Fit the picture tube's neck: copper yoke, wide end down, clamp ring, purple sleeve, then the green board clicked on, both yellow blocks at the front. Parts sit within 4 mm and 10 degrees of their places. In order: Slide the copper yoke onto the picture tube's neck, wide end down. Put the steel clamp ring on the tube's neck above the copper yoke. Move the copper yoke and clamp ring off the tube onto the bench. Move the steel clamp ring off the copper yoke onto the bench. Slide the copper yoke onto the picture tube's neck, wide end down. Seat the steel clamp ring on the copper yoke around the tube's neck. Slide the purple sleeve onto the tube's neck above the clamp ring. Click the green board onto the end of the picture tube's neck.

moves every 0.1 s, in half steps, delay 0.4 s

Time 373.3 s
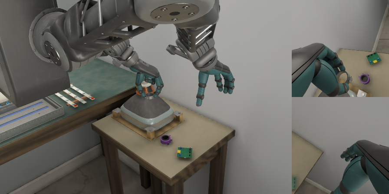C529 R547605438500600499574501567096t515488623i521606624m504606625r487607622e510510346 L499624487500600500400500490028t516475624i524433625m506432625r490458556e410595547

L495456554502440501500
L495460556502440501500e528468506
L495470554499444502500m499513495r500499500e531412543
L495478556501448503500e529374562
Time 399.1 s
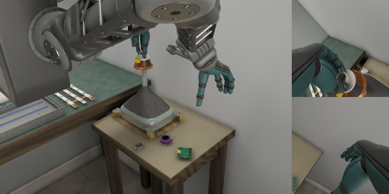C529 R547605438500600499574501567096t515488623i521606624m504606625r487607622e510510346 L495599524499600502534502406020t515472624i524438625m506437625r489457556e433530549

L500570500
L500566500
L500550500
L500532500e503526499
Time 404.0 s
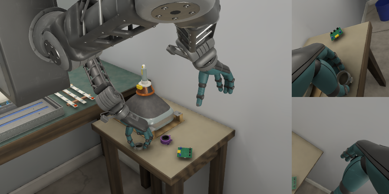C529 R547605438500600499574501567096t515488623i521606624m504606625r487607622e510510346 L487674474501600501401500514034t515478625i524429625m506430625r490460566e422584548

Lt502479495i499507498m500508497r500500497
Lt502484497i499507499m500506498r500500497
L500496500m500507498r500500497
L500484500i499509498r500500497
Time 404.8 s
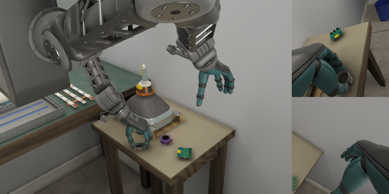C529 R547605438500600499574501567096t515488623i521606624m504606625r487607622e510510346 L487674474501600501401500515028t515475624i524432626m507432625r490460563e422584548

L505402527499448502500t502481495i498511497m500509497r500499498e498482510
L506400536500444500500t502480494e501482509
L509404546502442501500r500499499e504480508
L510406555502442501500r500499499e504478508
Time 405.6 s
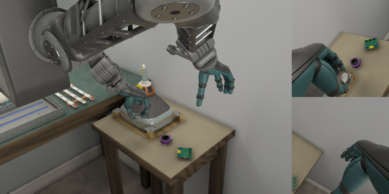C529 R547605438500600499574501567096t515488623i521606624m504606625r487607622e510510346 L488642482500600500406500465027t515475624i524432625m506433625r490458556e422575553

L513414564502442501500e517446506
L512422572502442501500e518418509
L515436580502442501500e510404514
L514462584502448501500e503420510
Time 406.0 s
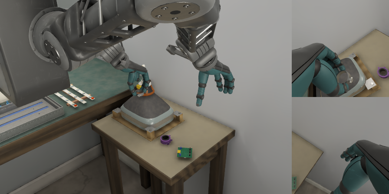C529 R547605438500600499574501567096t515488623i521606624m504606625r487607622e510510346 L490623495500600500429500430027t515475624i524432625m506433625r490457556e423571555

L514486579502456501500e494440511
L510504561500474500500e493454508
L506508541500490500500e491466507
L503506520e494482504
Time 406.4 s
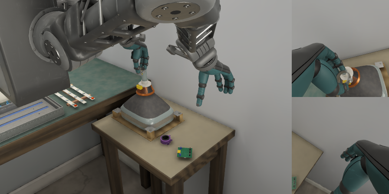C529 R547605438500600499574501567096t515488623i521606624m504606625r487607622e510510346 L492607510500600500465500406027t515475624i524432625m506433625r490457556e425556557

Le497494501
hold
hold
hold
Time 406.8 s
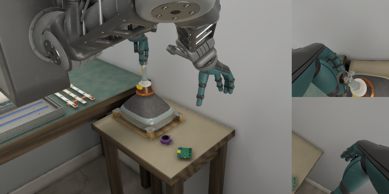C529 R547605438500600499574501567096t515488623i521606624m504606625r487607622e510510346 L494605523500600501485501401027t515475624i524432625m506433625r490457556e424545558

hold
L499510496501496498500t501483495m501508497e506496496
L498520495503494497500t501485496i498510497m501507497e512494491
L499538496t501486497i498509498m500506498e512494491
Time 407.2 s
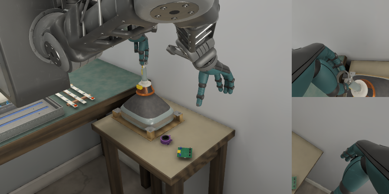C529 R547605438500600499574501567096t515488623i521606624m504606625r487607622e510510346 L495606524500600501485501401027t515475624i524432625m506433625r490457556e424544559

L500554500i498508498e508510495
L499560502t502486497m500505499e508522495
L500558500t502487497e506524496
L501546498i499507498
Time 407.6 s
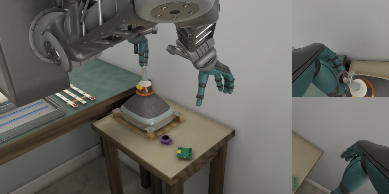C529 R547605438500600499574501567096t515488623i521606624m504606625r487607622e510510346 L494608524501600502487502401028t515475624i524433625m506433625r490457556e425544558

L500530500t501487497
L500516500
hold
L500500500
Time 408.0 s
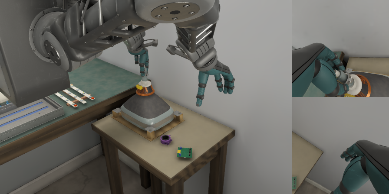C529 R547605438500600499574501567096t515488623i521606624m504606625r487607622e510510346 L495620524501600502488502401028t515476624i523432625m506433625r490457556e427547556

hold
hold
L500502500
L500506500
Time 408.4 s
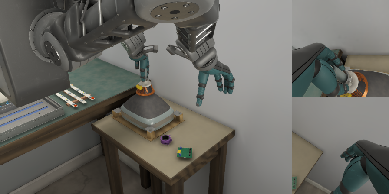C529 R547605438500600499574501567096t515488623i521606624m504606625r487607622e510510346 L495624524501600502488502401028t515476624i524432625m506433625r490457556e427549556

L500510500
L500512500
L500512500
L500512500
L500510500
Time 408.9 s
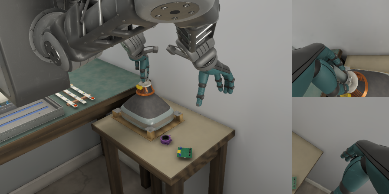C529 R547605438500600499574501567096t515488623i521606624m504606625r487607622e510510346 L495625524501600502488502401028t515476624i524432625m506433625r490457556e427550556

L500508500
hold
Lt502488497m500505498
hold
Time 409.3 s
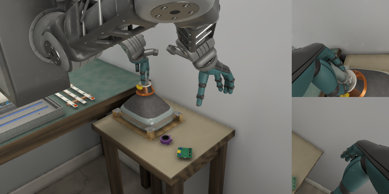C529 R547605438500600499574501567096t515488623i521606624m504606625r487607622e510510346 L495627524501600502488502401028t515476624i524432625m506433625r490457556e427551556

hold
Lt500494499i499504499m500502499
L500498500t499500500i500499500m500500501
L500496500t500502500i500498500m500498500
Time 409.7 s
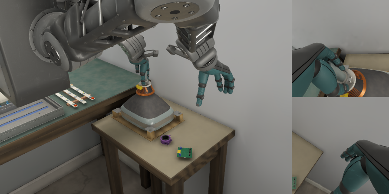C529 R547605438500600499574501567096t515488623i521606624m504606625r487607622e510510346 L495628524501600502488502401028t515476624i524432625m506433625r490457556e427552556

L500490500t500504500i500496500m500496500
L500478500t500510500i500489500m500488500r500501502
L500460500t500511500i500488500m500486500r500502506
L500438500t500508500m500490500r500502508e495462507
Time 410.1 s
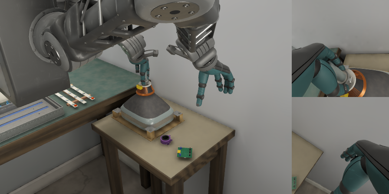C529 R547605438500600499574501567096t515488623i521606624m504606625r487607622e510510346 L495628524501600502488502401031t515477624i524431625m506432626r490457556e427552556

L501418498t500503500m500496500r500502506
L508410484r500501504e507440492
L516420463e526418471
L528458436500498500500r500500502e548436450
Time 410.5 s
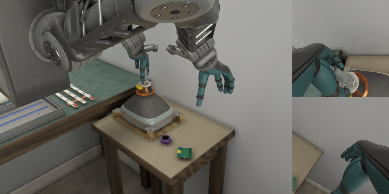C529 R547605438500600499574501567096t515488623i521606624m504606625r487607622e510510346 L494622524501600502488502401052t515487624i524420625m506419625r490459560e427550556

L535502417e564484436
L535544415499498502500e566528435
L532568424499496502500e559548438
L528582436500496500500e546582451
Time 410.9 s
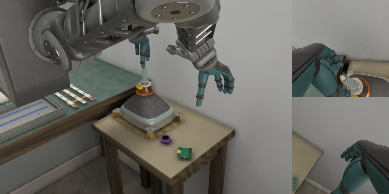C529 R547605438500600499574501567096t515488623i521606624m504606625r487607622e510510346 L496606520502600502488502401056t515489624i524418625m506417626r490460565e428536554

L523588442498496499500e531612456
L521592444498496499500e519626454
L522592446498496499500e512622445
L521592448501496498500e504616437
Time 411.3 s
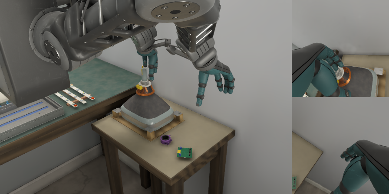C529 R547605438500600499574501567096t515488623i521606624m504606625r487607622e510510346 L504614501501600502490502400056t515489624i524418625m506417626r490460566e442539541

L520594452501496498500e496610430
L518598457498496499500e486604429
L515600465498496499500e479592429
L510596478501496498500e477576434
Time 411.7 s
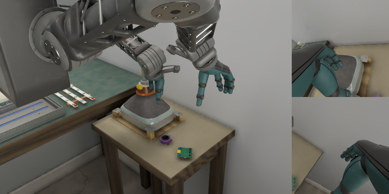C529 R547605438500600499574501567096t515488623i521606624m504606625r487607622e510510346 L508631491500600501493501400056t515489624i524418625m506417626r490460566e447563530

L507586488e478560445
L504566495499498497500e478546460
L503544499e482532474
L502522501e490516486
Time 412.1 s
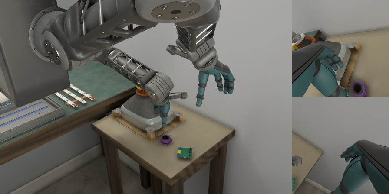C529 R547605438500600499574501567096t515488623i521606624m504606625r487607622e510510346 L512655481499600501497500400056t515489624i524418625m506417626r490460566e445585515

hold
hold
L499500502
hold
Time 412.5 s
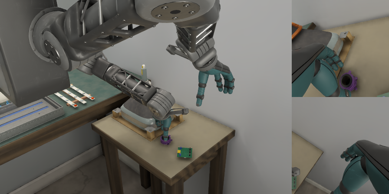C529 R547605438500600499574501567096t515488623i521606624m504606625r487607622e510510346 L513667480500600500499500400056t515489624i524418625m506417626r490460566e441595505

hold
L500510500t500495500i500505500m500505500
L500520500502502501500e494512487
L498524499t500495500i500505500m500505500e491516484
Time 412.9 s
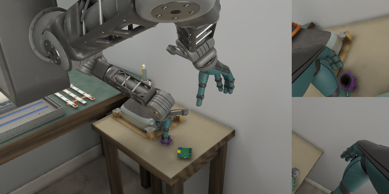C529 R547605438500600499574501567096t515488623i521606624m504606625r487607622e510510346 L513668480500600500499500400056t515489624i524418625m506417626r490460566e440596504

L498522499t500496500i500505500m500505500e492512486
L500512500t500496500i500505500m500505500e495506492
Lt500496500i500505500m500505500
Lt500496500i500505500m500506500
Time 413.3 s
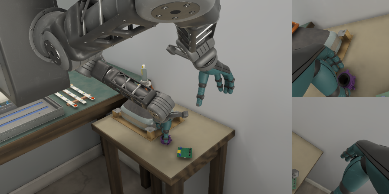C529 R547605438500600499574501567096t515488623i521606624m504606625r487607622e510510346 L513670480500600501498501400048t515485624i524422625m506422626r490460566e440597503

Lt500496500i500505500m500505500
Lt500499500i500501500m500501500
Lt501486498i499505499m500505498r500499499
L500498500t502474493i498511497m500511496r500500497
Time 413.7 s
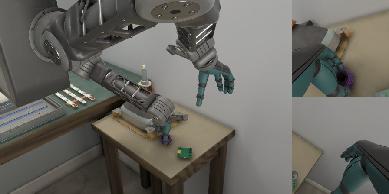C529 R547605438500600499574501567096t515488623i521606624m504606625r487607622e510510346 L513673480500600501498501400039t515481624i524427625m506427626r490460566e438599501

L500486500t503467489i498516496m499515494
L499470502r500500497
L499448504500498500500t503468489i498518495m499518493r500500497
L497428508500494500500r500500497
L495410515500492500500r500500497
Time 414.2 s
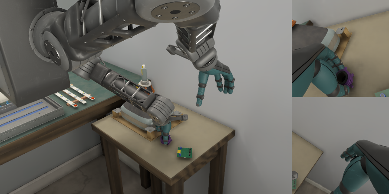C529 R547605438500600499574501567096t515488623i521606624m504606625r487607622e510510346 L513673480500600501498501400034t515479624i524429626m506429626r490460565e438599501

L491402524499488502500e512468549
L489400530499488502500r500499497e527432565
L489404536500488500500e538398578
L484408545502488501500e533382578
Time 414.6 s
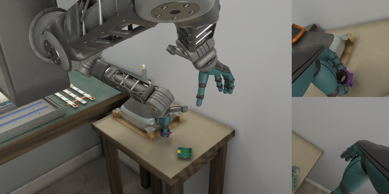C529 R547605438500600499574501567096t515488623i521606624m504606625r487607622e510510346 L512662481500600501499501400033t515478624i524430626m505430625r490460561e439597506

L478408549501488503500t502468489r500499499e521384571
L477408551499486502500e509390563
L479408552499486502500e499396555
L480408554499488502500r500499499e490402550
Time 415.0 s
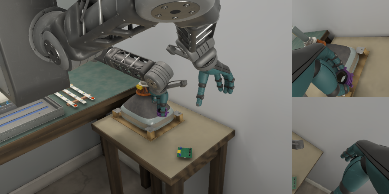C529 R547605438500600499574501567096t515488623i521606624m504606625r487607622e510510346 L510641487501600500508500400033t515478624i524430626m505430625r490459557e443584520

L480410554499488502500e484408545
Re500500500 L475420563499486502500e475404546
L469434572499486502500e465398545
L467460578499488502500e460412541
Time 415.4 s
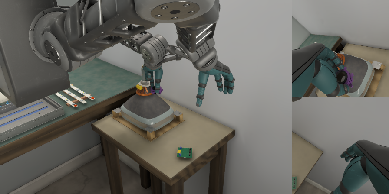C529 R547605438500600499574501567096t515488623i521606624m504606625r487607622e510510346 L506622497501600501517501401033t515478624i524430626m505430625r490458556e445561534

L469486574499490502500e460432532
L475504557e468452522
L484508539e480474514
L493506519
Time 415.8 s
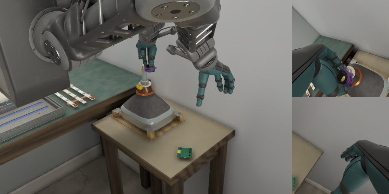C529 R547605438500600499574501567096t515488623i521606624m504606625r487607622e510510346 L500605510500600501526500403033t515478624i524430626m505430625r490457556e440541544

L497504508
hold
hold
L503508499503502497500
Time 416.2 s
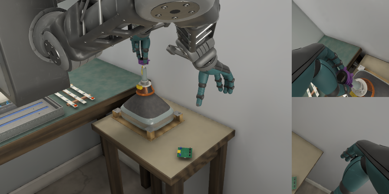C529 R547605438500600499574501567096t515488623i521606624m504606625r487607622e510510346 L495604523500600500530500405033t515478624i524430626m505430625r490457556e433530549

L503518497504504495500
L501528496503504497500
L500532500
L499540502
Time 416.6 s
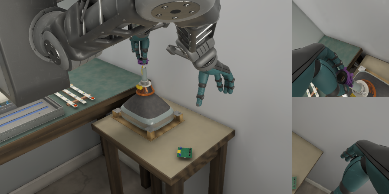C529 R547605438500600499574501567096t515488623i521606624m504606625r487607622e510510346 L494604524500600500530500405033t515478624i524430626m505430625r490457556e432530550

L500548500
L498558499
L500562500e511530493
L500550500e508524495
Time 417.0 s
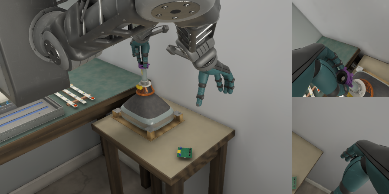C529 R547605438500600499574501567096t515488623i521606624m504606625r487607622e510510346 L495609523502600503528502404033t515478624i524430626m505430625r490457556e433532549

L498536499e506516496
hold
L498512499
hold
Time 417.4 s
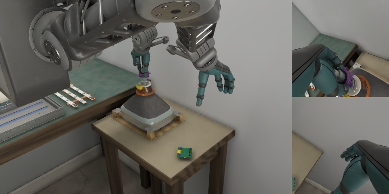C529 R547605438500600499574501567096t515488623i521606624m504606625r487607622e510510346 L495620524502600503528502404033t515478624i524430625m505430625r490457556e435538548

hold
L498510499t501483496i499509498m501509498
Lt500499500i500500501m500501500
L498506499t500502500i500498500m500498500
L498500499t500504500i500496500m499496500
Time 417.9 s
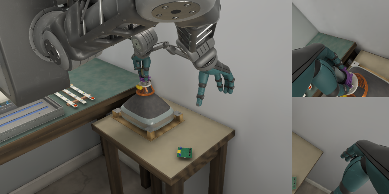C529 R547605438500600499574501567096t515488623i521606624m504606625r487607622e510510346 L495623524502600503528502404033t514478624i524431625m505430625r490457556e436540548

L498480499t500509500i500490500m500490500r500501502
L500460500t500519500i500478499m500479500r500501505
L503434499t501515500i500483500m501484500r500501506
L505418491t501508500i500491500m501492500r500501506e495452496
L520428463i500499500r500501505e515462476
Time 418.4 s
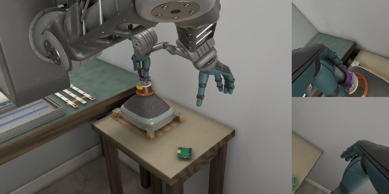C529 R547605438500600499574501567096t515488623i521606624m504606625r487607622e510510346 L495623524502600503528502404040t514482624i524427626m505426625r490457556e436540548

L537454433500504500500r500501504
L545492417499522502500
L543522418499542502500e540524455
L538542425500556500500e530550470
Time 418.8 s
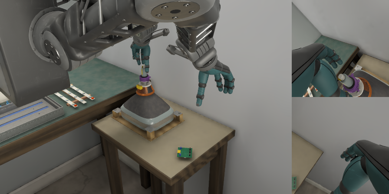C529 R547605438500600499574501567096t515488623i521606624m504606625r487607622e510510346 L495609522502600503528502404074t515498625i524409626m506409626r490459563e434533549

L537552428500564500500e521574482
Re501500498 L536556430500566500500e512586490
L535560432500564500500e506588489
L533562433501564498500e499586491
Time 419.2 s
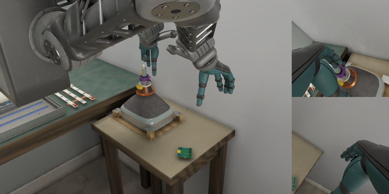C529 R547605438500600499574501567096t515488623i521606624m504606625r487607622e510510346 L505609505501600502507502400073t515497625i524409626m506410626r490460566e442533539

L535562434499566497500e496586488
L535562434498566499500e490586488
L535562434500564500500e487584483
L534562436501564498500e484582479
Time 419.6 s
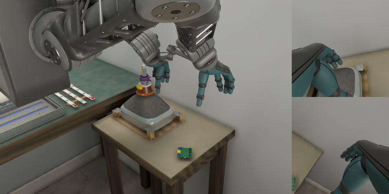C529 R547605438500600499574501567096t515488623i521606624m504606625r487607622e510510346 L512621491501600502461502408073t515497625i524409626m506410626r490460566e446550535

L535562434499566497500e480582478
L533566438499566497500e477580475
L532568441501564498500e475576470
L527574448501564498500e469574467
